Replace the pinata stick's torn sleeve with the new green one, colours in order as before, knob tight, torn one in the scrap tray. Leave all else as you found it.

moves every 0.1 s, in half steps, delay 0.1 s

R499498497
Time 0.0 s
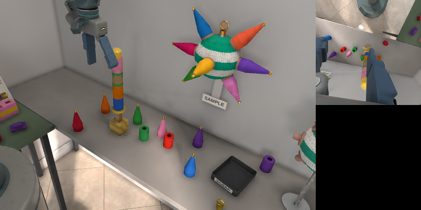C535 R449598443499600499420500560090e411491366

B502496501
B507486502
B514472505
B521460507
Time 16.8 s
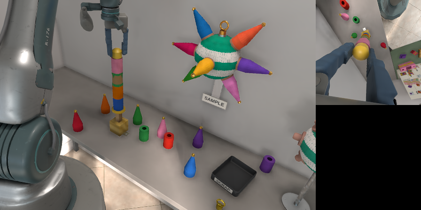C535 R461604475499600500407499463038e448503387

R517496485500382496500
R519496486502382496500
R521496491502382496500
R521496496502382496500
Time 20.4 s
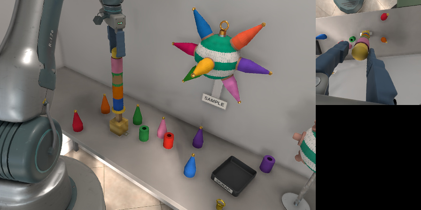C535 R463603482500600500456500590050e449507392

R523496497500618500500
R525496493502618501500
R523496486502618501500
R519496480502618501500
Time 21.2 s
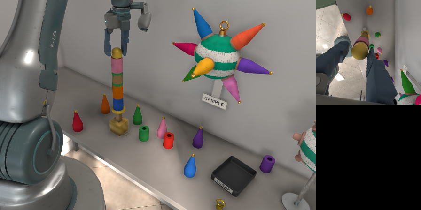C535 R471604478500600500593500535050e452505390

R496496490500530500500
hold
hold
R501498498
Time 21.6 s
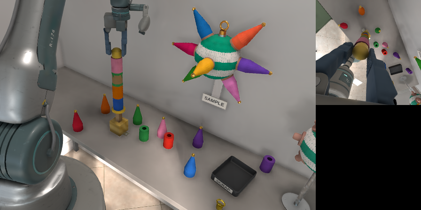C535 R470603477500600500600500509039e451504389

hold
hold
hold
R500498500500480500500
R498498504500458500500
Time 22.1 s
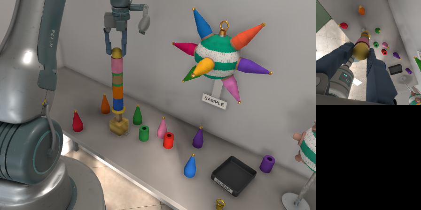C535 R470603477500600500600500509038e451505389

R497498507500430500500
R493498510500408500500
R490498509500392500500
R485498509498384499500
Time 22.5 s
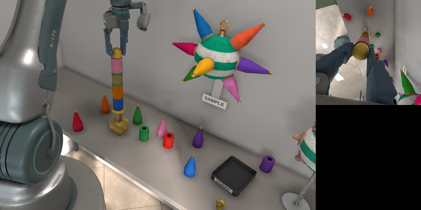C535 R469603479500600500585500553038e451506391

R482498506498382499500
R481498503498382499500
R482498497498382499500
R483498493498382499500
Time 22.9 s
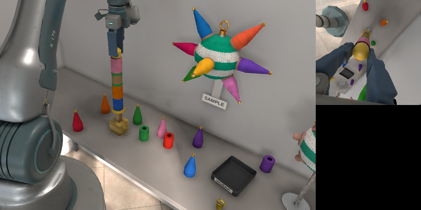C535 R466603482500600500518500598038e450506392

R483498489498382499500
R484498487498380499500
R485498483498380499500
R489498480499382497500
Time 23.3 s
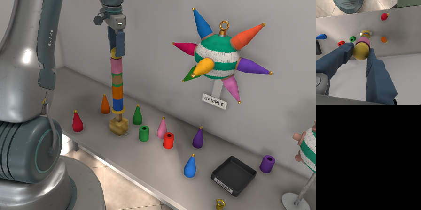C535 R462603480500600501438499578038e448505391

R494498478499382497500
R499498478499382497500
R503498477499382497500
R507498479499382497500
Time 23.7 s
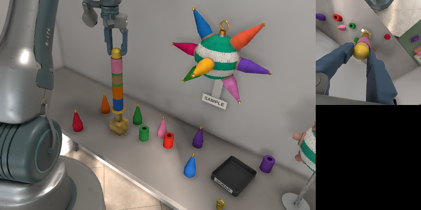C535 R460603477499600501400499505038e448503388

R510498481500380496500
R512498481500380496500
R516498483500382496500
R519498486502382496500
